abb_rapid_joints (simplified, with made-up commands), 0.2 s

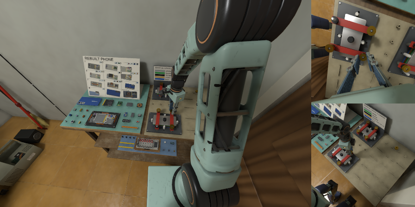R joints -9 22 -6 120 4 39 65, 439 25 69, 0 0 -100, 90 43 0, 25. Torso joints 369. Base. Head 0 49. Camera -2 135 639, 66 0 -75, 0 -100 0
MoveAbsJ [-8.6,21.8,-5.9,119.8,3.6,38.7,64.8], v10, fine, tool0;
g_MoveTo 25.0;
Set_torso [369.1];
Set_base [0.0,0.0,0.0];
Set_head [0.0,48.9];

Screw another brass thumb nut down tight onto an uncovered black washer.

MoveAbsJ [-8.8,21.8,-6.1,119.8,3.8,38.7,65.6], v10, fine, tool0;
g_MoveTo 36.2;
Set_base [0.0,-0.1,0.0];
